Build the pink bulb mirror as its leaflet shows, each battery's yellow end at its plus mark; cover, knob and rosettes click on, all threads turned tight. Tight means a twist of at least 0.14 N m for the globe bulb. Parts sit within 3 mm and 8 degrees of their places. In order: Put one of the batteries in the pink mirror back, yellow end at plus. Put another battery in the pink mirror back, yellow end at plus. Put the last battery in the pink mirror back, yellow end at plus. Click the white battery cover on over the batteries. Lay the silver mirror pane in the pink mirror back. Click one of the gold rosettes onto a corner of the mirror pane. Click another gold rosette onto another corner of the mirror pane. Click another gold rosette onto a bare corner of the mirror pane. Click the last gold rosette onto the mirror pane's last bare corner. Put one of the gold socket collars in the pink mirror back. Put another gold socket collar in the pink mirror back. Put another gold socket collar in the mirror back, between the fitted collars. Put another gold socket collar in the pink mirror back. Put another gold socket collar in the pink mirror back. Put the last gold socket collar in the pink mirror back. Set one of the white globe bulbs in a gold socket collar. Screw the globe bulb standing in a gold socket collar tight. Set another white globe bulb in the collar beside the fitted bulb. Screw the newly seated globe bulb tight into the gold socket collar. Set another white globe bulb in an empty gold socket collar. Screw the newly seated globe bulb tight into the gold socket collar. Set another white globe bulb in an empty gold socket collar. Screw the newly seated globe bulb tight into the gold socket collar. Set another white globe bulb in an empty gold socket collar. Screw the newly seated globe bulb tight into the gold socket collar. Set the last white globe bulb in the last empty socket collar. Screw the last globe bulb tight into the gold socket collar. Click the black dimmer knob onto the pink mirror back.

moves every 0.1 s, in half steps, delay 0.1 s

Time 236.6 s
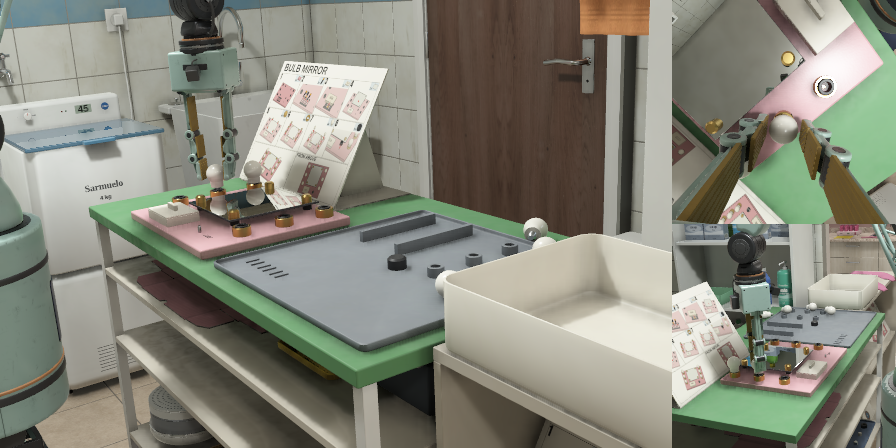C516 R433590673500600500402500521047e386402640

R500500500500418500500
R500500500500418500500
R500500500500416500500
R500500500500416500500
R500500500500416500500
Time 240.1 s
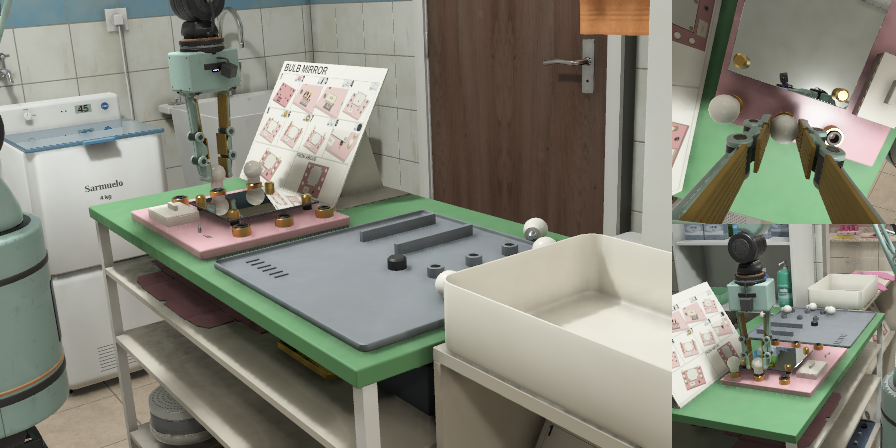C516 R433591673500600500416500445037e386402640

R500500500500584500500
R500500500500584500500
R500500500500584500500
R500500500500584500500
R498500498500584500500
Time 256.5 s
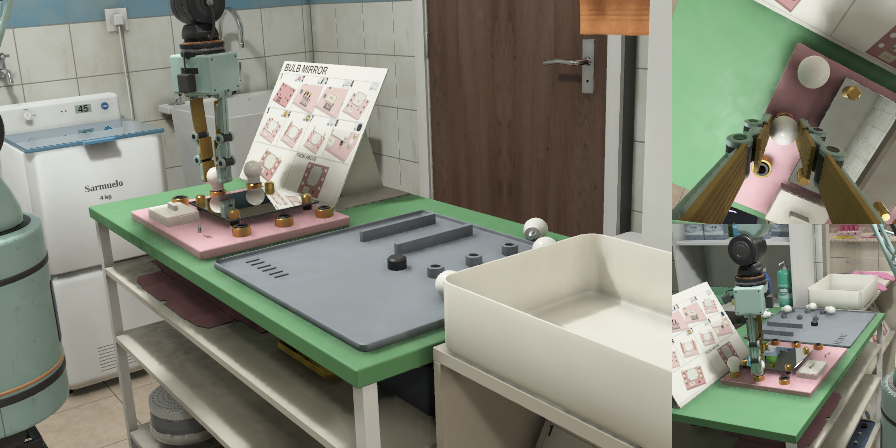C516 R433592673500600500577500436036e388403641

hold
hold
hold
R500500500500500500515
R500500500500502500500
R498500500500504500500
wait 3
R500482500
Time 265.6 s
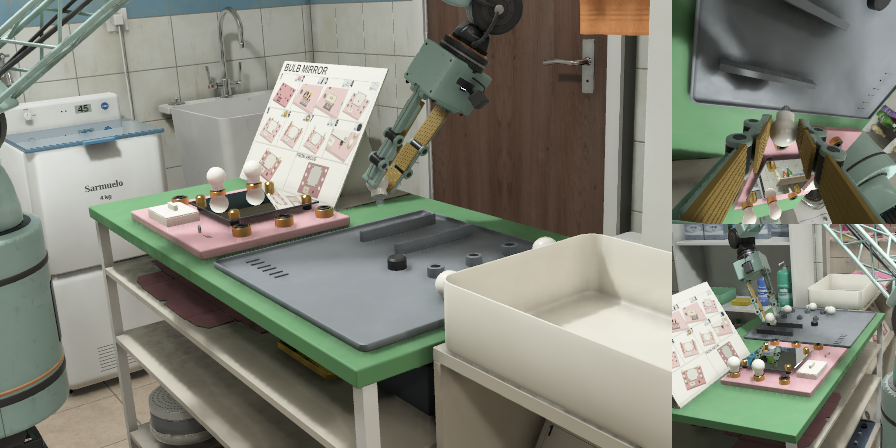C516 R515586611441580507441463428037e465456605

R406496541564482514500
R415498537557486511500
R438510528542492508500
R465520517528496507500
R485520507513498506500
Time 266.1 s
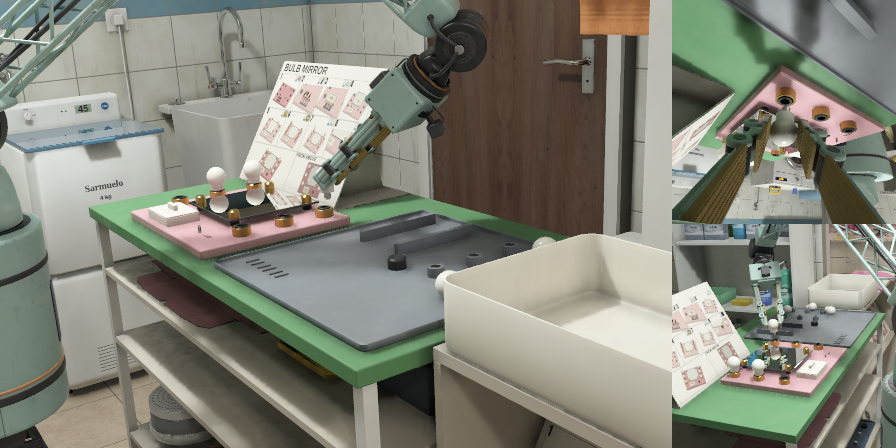C516 R493587621432565534454499411037e463453597

R496512501
hold
hold
hold
R500502500
R500504500
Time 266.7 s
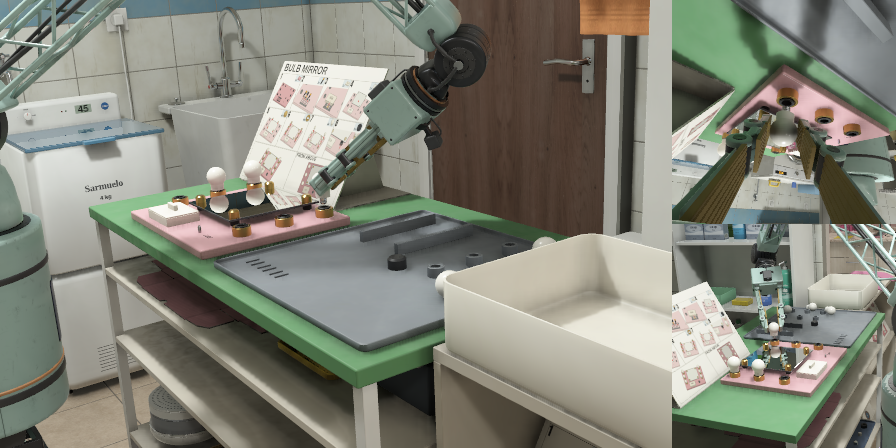C516 R493589621431564535454500411037e464454596

R500506500
R500508500
R500510500
R500510500
R500508500
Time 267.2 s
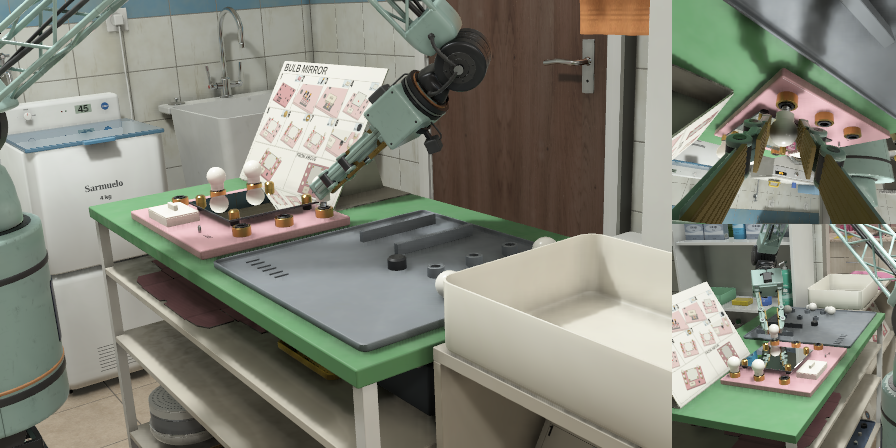C516 R493591621431564535454500411037e465456596

R500508500
hold
hold
R500500500
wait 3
R500500500500500500512
R500502500
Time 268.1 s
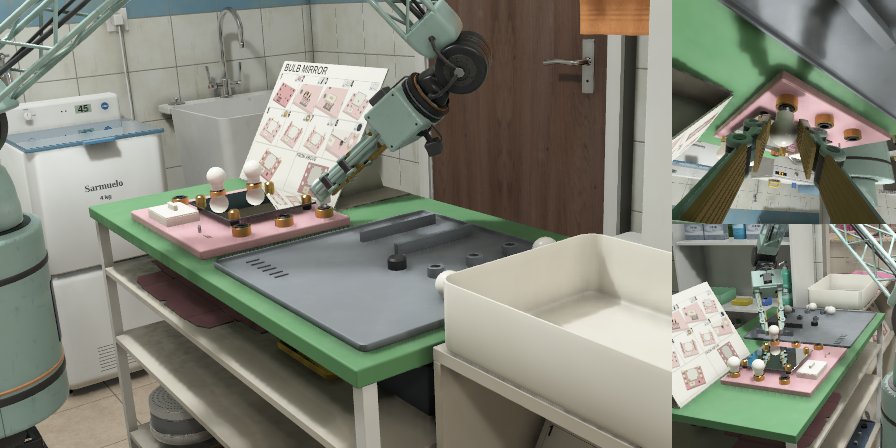C516 R493591621431564535454500411038e465456596

hold
R500502500
hold
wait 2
R496498503494498479500
R494494503488494460500
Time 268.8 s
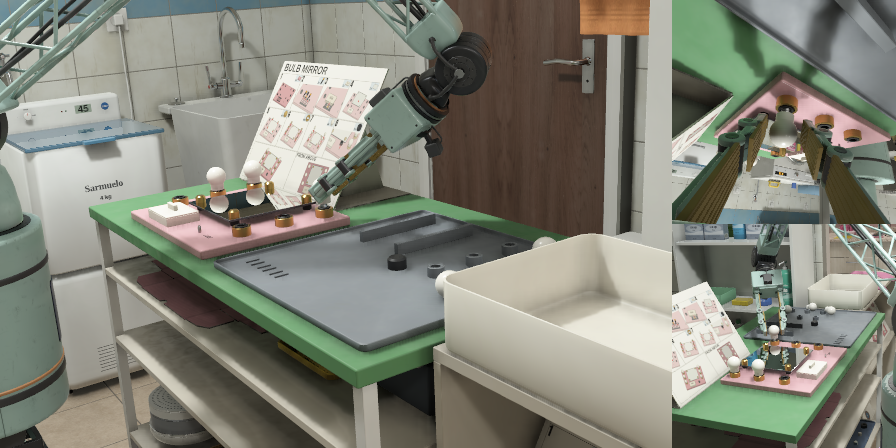C516 R493592621434567534455501411050e463453597

R491486504482492450500
R496494503480492447500
R493494505478492447500
R491492504477490445500
R493496505475488444500
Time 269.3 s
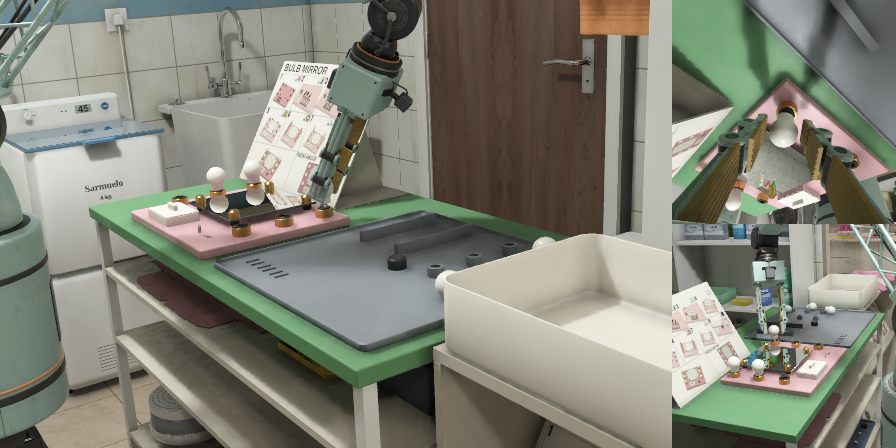C516 R491591622468593517462504407050e437426606

R491496504472488442500
R493496505476490448500
R495496505486494468500
R498496502
hold
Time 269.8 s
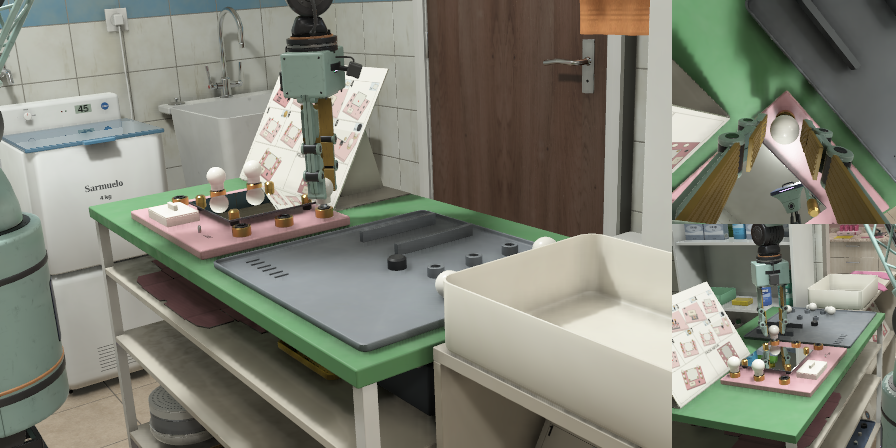C516 R489590623501600501470501405050e418413613

hold
R498500500498500500481
R498502498
hold
hold
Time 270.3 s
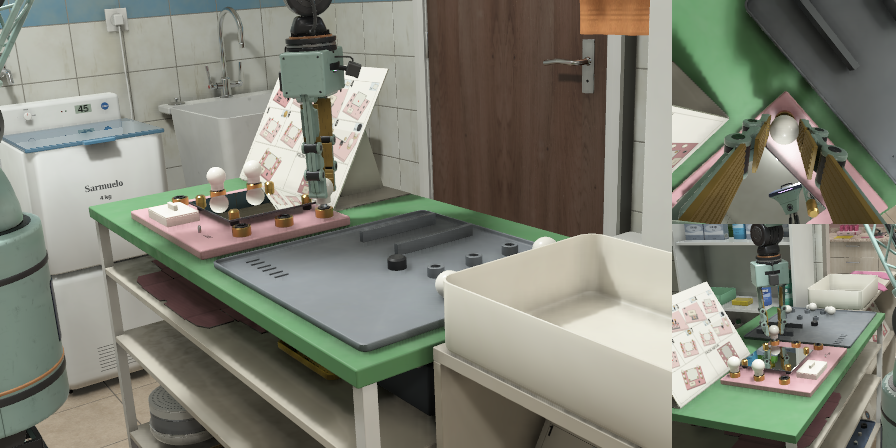C516 R489590623501600500470500405038e417412614

hold
R500500500
R500500500500500500491
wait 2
R500500500500534500500
R500500500500568500500
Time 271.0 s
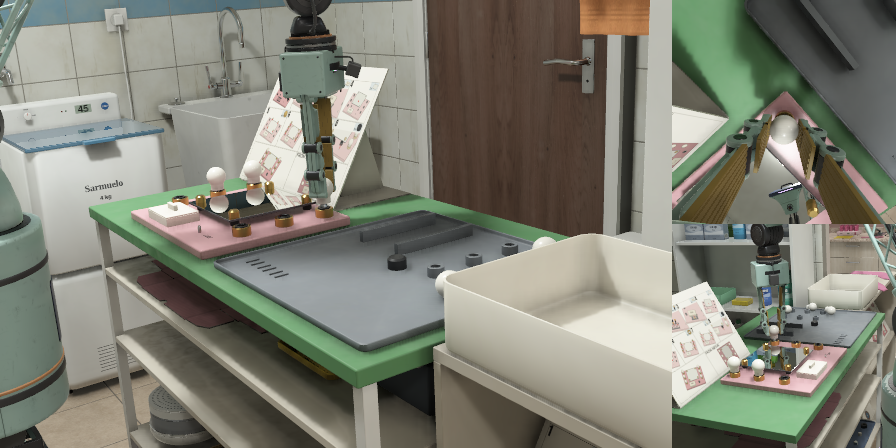C516 R489590623500600500468500405037e417412614

R500500500500584500500
R500500500502584500500
R500500500502584500500
R500500500502584500500
R498500500502584500500
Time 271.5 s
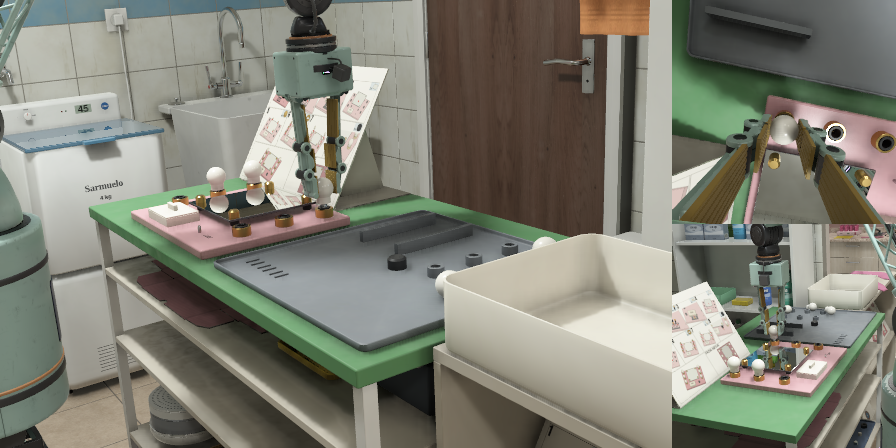C516 R489590623500600500411500454037e417412614

R498500500502584500500
R498500500502582500500
R498500498502582500500
R498500498500584500500
R498500498500584500500
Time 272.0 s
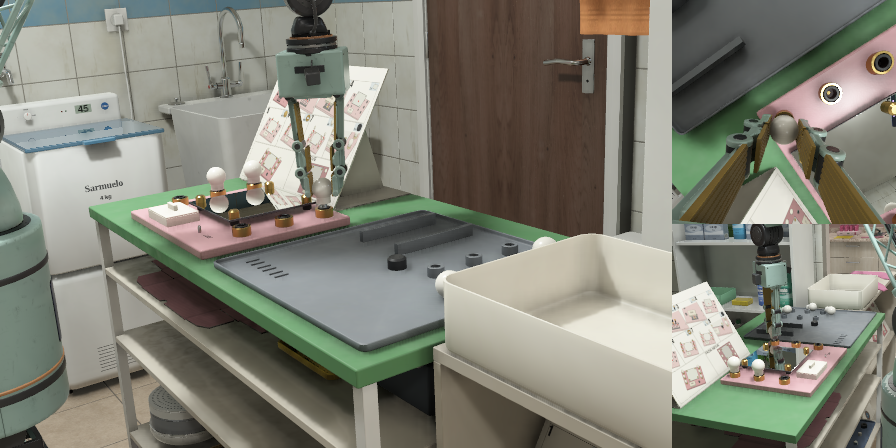C516 R489590623500600500404500529037e417412614

R498500500500584500500
R498500500500584500500
R498500500500584500500
R498500498502584500500
R498500500502584500500
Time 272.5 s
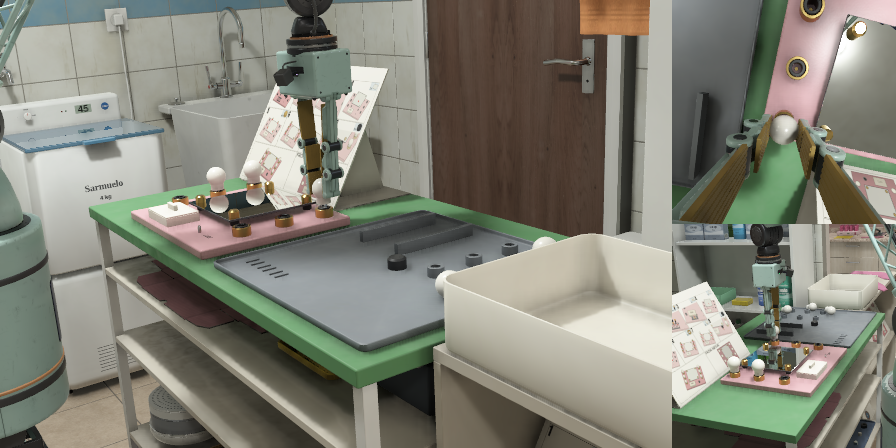C516 R489591623500600500446500584037e417412614

R498500500500584500500
R498500500500582502500
R498500500502584502500
R498500500502584500500
R498500500502582500500
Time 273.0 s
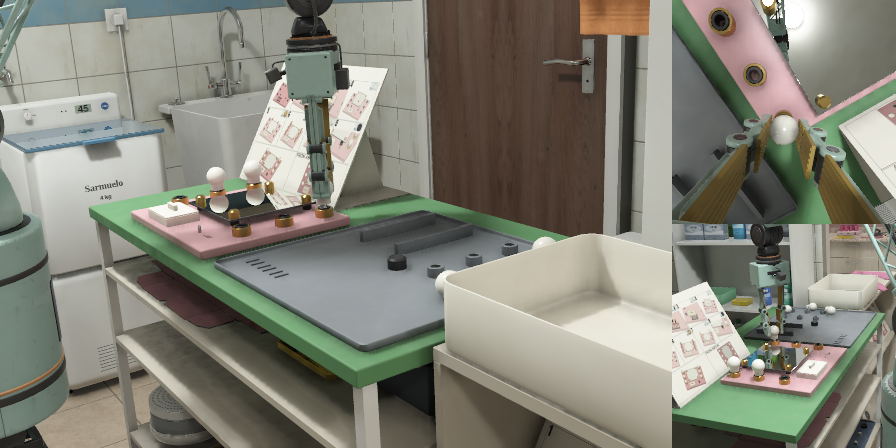C516 R489591623500600500528500596037e417412614

R498500500502582500500
R498500500502584500500
R498500500502584500500
R498500500502584500500
R498500500502584500500
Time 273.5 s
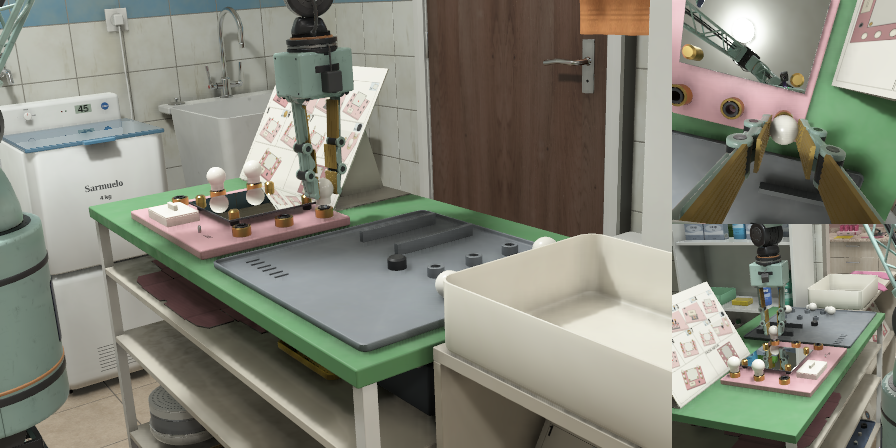C516 R489591623500600499583500556037e417413614

R498500500502582500500
R498500502502582500500
R498500502502584500500
R498500502502584500500
R498500500502584500500
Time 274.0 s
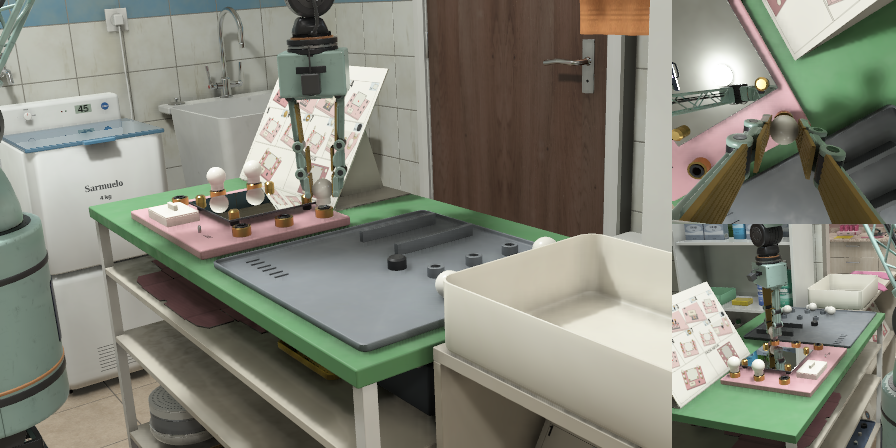C516 R489591623500600500597500474037e418413614

R498500500502584498500
R498500502502584498500
R498500502500584500500
R498500502500584500510
R500500500500562500500
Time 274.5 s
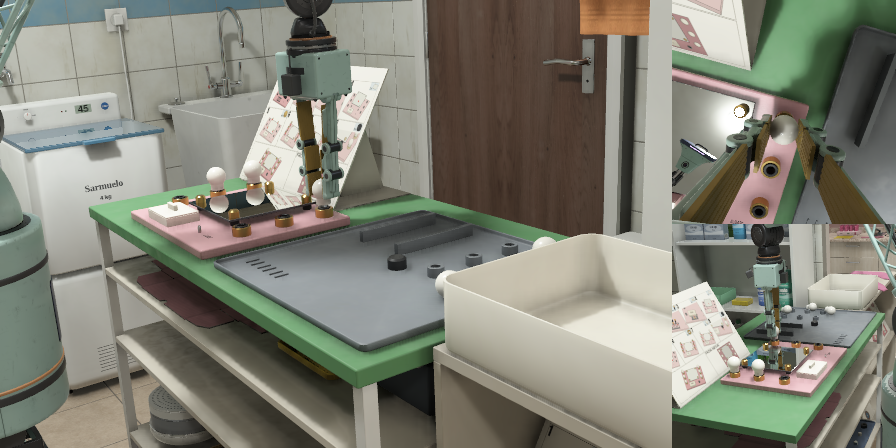C516 R489591623500600500551500414037e417413614

R500500500500528500500
hold
hold
hold
R500500500500466500500
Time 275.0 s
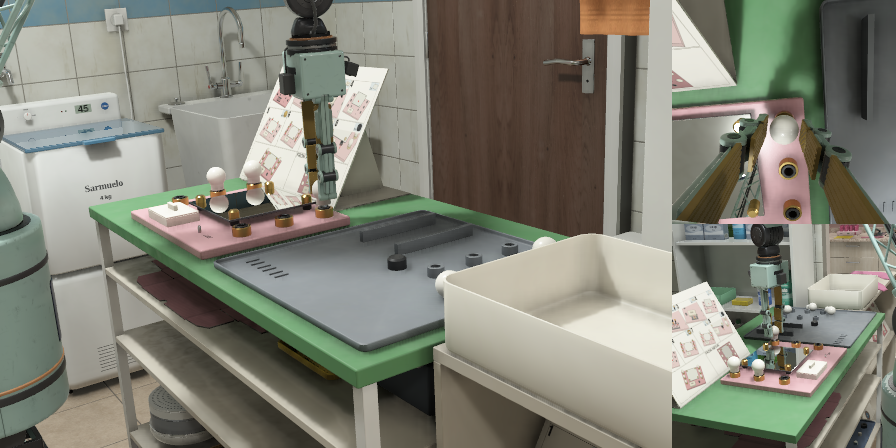C516 R489591623500600500532500405047e418413614

R500500500500432500500
R500500500500416500500
R500500500500414500500
R500500500500414500500
R500500500500416500500
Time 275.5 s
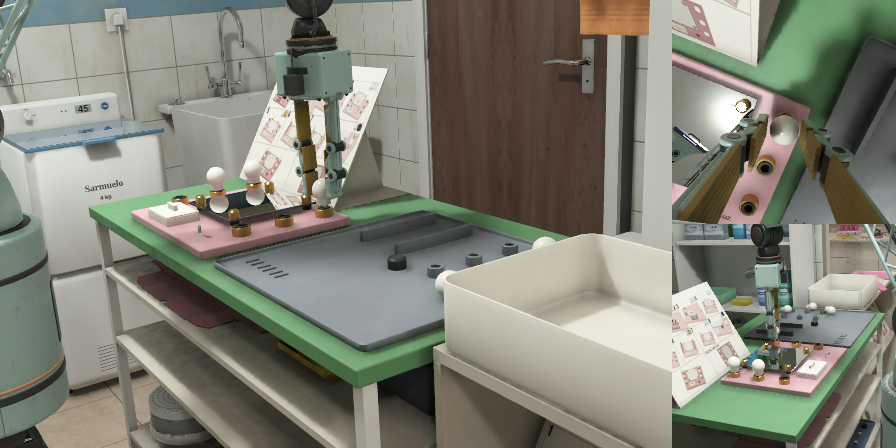C516 R489591623500600500582500443047e418413614

R500500500500418500500
R500500500500416500500
R500500500500416500500
R500500500500416500500
R500500500500416500500
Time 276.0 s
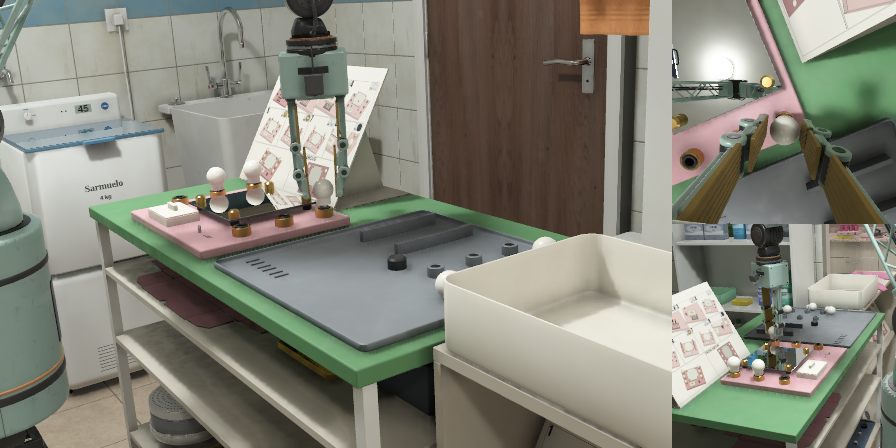C516 R489591623500600500599500517047e418413614

R500500500500416500500
R500500500500416500500
R500500500500416500500
R500500500500416500500
R500500500500418500500
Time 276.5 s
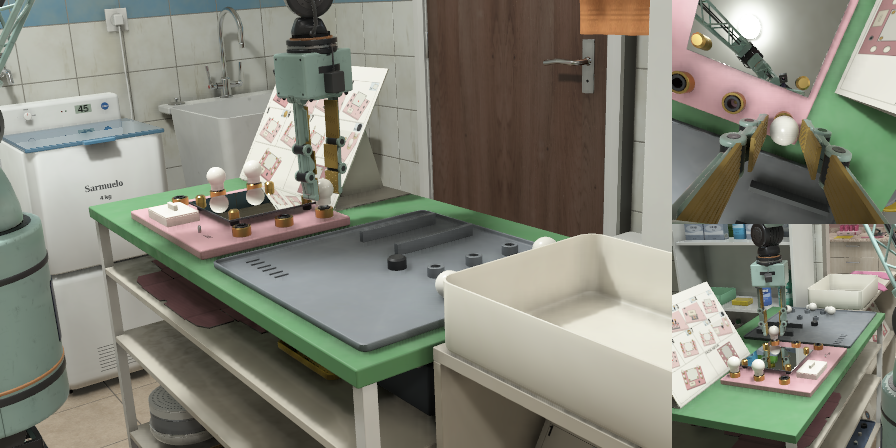C516 R489591623500600500558500581047e418413614

R500500500500416498500
R500500500500416498500
R498500500500416500500
R500500500498416500500
R500500500498416500500
